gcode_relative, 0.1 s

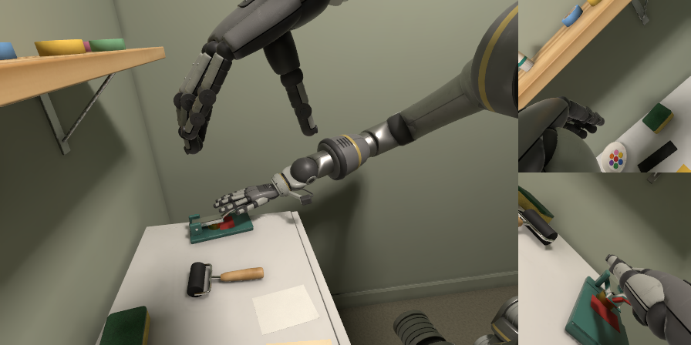R 610 -358 17, 48 8 -87, 86 16 49, 24, tips 47 87 63, 22 118 85, 4 129 85, -15 122 82, -33 102 73. L 595 -6 372, 0 0 -100, -100 0 0, 81, tips 13 10 103, 18 -89 104, 3 -90 105, -11 -90 102, -24 -88 86. Camera 609 222 445, -7 -89 -45, -99 10 -6

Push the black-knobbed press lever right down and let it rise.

T1 G91 G1 X0.3 Y-0.1 Z3.8 A0.0 B0.0 C0.0 S24.0
